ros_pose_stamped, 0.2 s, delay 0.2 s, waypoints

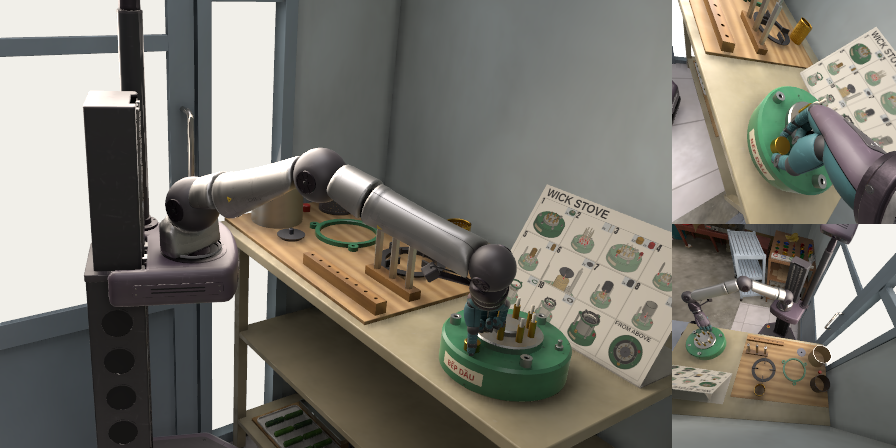R 557 -373 86, 0 0 -100, 46 89 0, 14, tips 15 26 125, 15 67 126, 6 44 74, -10 40 66, -21 39 59. Base. Camera 6 -1458 776, 23 90 -37, 97 -22 6
pose: {position: {x: 0.5567, y: -0.3732, z: 0.0863}, orientation: {x: 0.238, y: 0.971, z: 0.001, w: 0.000}}
gripper: {position: 0.0143}
thumb: {thumb_x: 0.0146, thumb_y: 0.0261, thumb_z: 0.1250}
index: {index_x: 0.0154, index_y: 0.0671, index_z: 0.1262}
middle: {middle_x: 0.0060, middle_y: 0.0439, middle_z: 0.0743}
ring: {ring_x: -0.0102, ring_y: 0.0401, ring_z: 0.0658}
little: {little_x: -0.0213, little_y: 0.0393, little_z: 0.0593}
base: {forward: 0.0000, left: 0.0000, turn_left: 0.000}

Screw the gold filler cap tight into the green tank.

pose: {position: {x: 0.5571, y: -0.3733, z: 0.0863}, orientation: {x: 0.510, y: 0.860, z: 0.002, w: -0.001}}
gripper: {position: 0.0000}
thumb: {thumb_x: 0.0175, thumb_y: 0.0493, thumb_z: 0.1175}
index: {index_x: 0.0185, index_y: 0.0456, index_z: 0.1186}
middle: {middle_x: 0.0060, middle_y: 0.0440, middle_z: 0.0697}
ring: {ring_x: -0.0102, ring_y: 0.0401, ring_z: 0.0617}
little: {little_x: -0.0213, little_y: 0.0393, little_z: 0.0563}
base: {forward: 0.0000, left: -0.0002, turn_left: -0.001}
